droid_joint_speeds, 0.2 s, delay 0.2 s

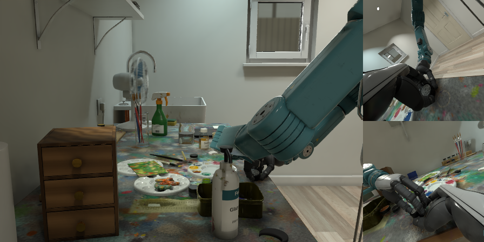R joints 56 16 -108 59 -133 -24 -95, 445 69 772, -26 87 -43, 95 30 4, 13, tips 17 25 124, 16 65 125, 5 41 63. L joints 33 34 -52 80 105 -44 -83, 443 81 784, 12 -40 -91, -12 90 -41, 28, tips 20 -26 124, 24 -70 126, 6 -68 125. Torso joints 333. Camera -105 931 1122, 71 -69 -17, -70 -72 0

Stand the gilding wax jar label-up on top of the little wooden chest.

[0.00, 0.00, 0.01, 0.01, 0.00, 0.01, -0.01, 1.00, 0.000, 0.000, 0.000, 0.000, 0.000, 0.000, 0.000, 0.000, 0.000, 0.25, -0.17, -0.07, -0.32, -0.04, -0.52, -0.57, 0.88, -0.011, 0.001, 0.004, 0.000, 0.000, 0.000, 0.003, -0.002, 0.006, 0.000]
